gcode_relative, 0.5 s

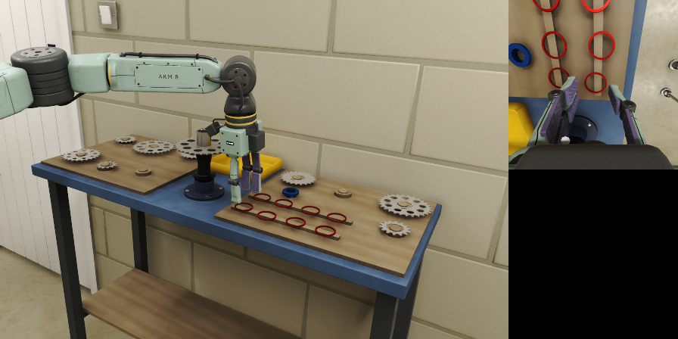R 816 -267 60, 9 -2 -100, -100 2 -9, 48. Base. Camera 83 -711 424, 81 47 -35, 51 -86 3

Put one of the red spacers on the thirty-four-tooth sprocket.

G91 G1 X-0.6 Y-0.2 Z-5.1 A0.5 B4.3 C0.8 S48.1
